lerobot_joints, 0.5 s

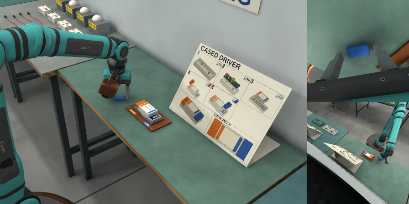R joints 8 -1 115 0 66 143, 610 -77 25, 0 0 -100, 48 -88 0, 66. Camera -336 -790 823, 71 40 -58, 50 -86 1
{"j1.pos": 8.0, "j2.pos": -1.1, "j3.pos": 115.3, "j4.pos": 0.1, "j5.pos": 65.7, "j6.pos": 143.4, "grip.pos": 60}

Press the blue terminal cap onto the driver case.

{"j1.pos": 8.0, "j2.pos": -0.8, "j3.pos": 115.7, "j4.pos": 0.1, "j5.pos": 65.2, "j6.pos": 143.5, "grip.pos": 60}
